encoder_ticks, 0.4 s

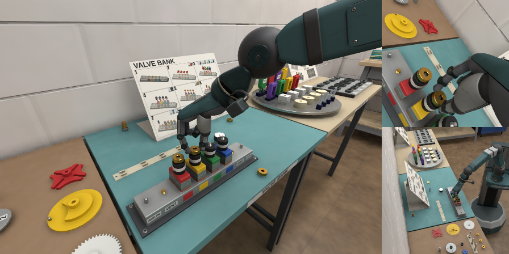R joints 42 19 91 33 0, 523 -392 119, 0 0 -100, 75 -67 0, 0, tips 2 36 125, 28 59 126, 6 45 70. Torso joints 472. Base. Camera 600 -55 360, -17 -86 -47, -98 21 -2
2523,2265,3084,2420,2047,0,2,36,125,28,59,126,6,45,70,472,0,0,2048

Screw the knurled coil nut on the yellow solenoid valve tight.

2523,2265,3084,2420,2047,0,13,41,123,21,54,123,6,45,69,472,0,0,2048
